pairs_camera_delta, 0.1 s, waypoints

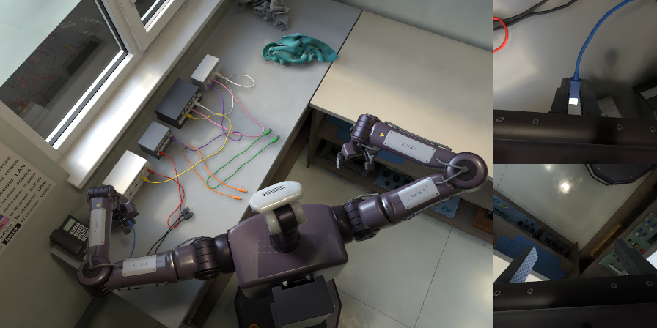R 388 -9 1440, 8 43 90, -97 24 -2, 110. L -449 226 1566, 8 42 90, -88 46 -14, 14. Base. Camera 1561, -8 -42 -90

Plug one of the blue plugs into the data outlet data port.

R: position x=+0 y=+0 z=+0 rotation rx=+0.1 ry=+0.0 rz=+0.0 | L: position x=-29 y=-2 z=+24 rotation rx=-2.0 ry=-12.1 rz=-24.9 grip=-13 | base forward=+0 left=+0 turn_left=+0.0
